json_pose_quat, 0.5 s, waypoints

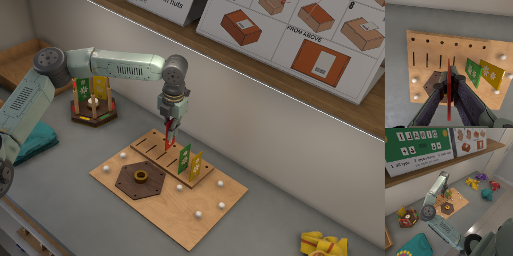R 747 -189 151, 0 0 -100, 8 -100 0, 3. Base. Camera -28 -775 1025, 63 41 -66, 61 -79 9
{"arm": {"position": [0.747, -0.189, 0.151], "rotation": [0.000, 0.999, 0.040, 0.002], "gripper": 0.003}, "base": [0.000, 0.000, 0.000]}

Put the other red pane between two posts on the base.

{"arm": {"position": [0.772, -0.054, 0.203], "rotation": [-0.002, 0.979, 0.204, -0.002], "gripper": 0.000}}
